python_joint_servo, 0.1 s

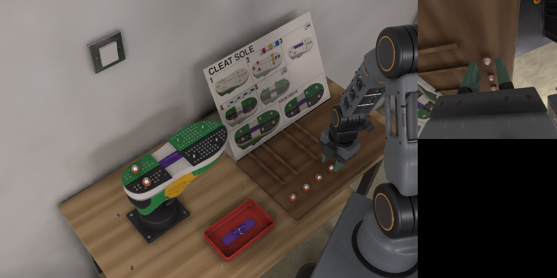R joints 49 30 134 0 16 -120, 265 -237 51, 0 0 -100, -94 33 0, 33. Torso joints 516. Camera 141 633 1118, 34 -54 -77, -85 -52 -1
arm.servo_j([0.857, 0.526, 2.342, -0.001, 0.272, -2.090])
arm.gripper.move(0.033)
torso.move(0.516)

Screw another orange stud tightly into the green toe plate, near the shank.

arm.servo_j([0.857, 0.594, 2.329, -0.001, 0.218, -2.088])
